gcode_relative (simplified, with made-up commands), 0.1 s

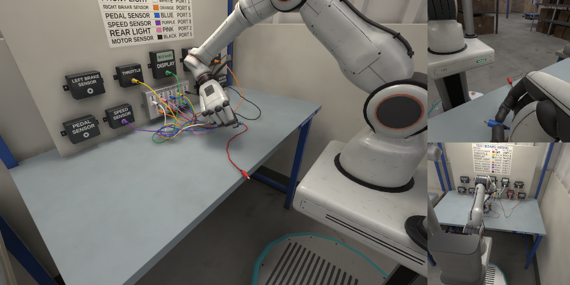R 493 -10 65, -40 -32 -86, -63 78 0, 0, tips 24 51 155, 26 77 157, 10 65 88, -15 62 79, -32 60 72. Base. Camera 86 584 422, 57 -64 -52, -76 -65 -2

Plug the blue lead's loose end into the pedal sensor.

G91 G1 X0.0 Y-0.4 Z0.0 A0.0 B0.0 C0.0 S0.6
M100 (base) 0.0 0.6 0.0
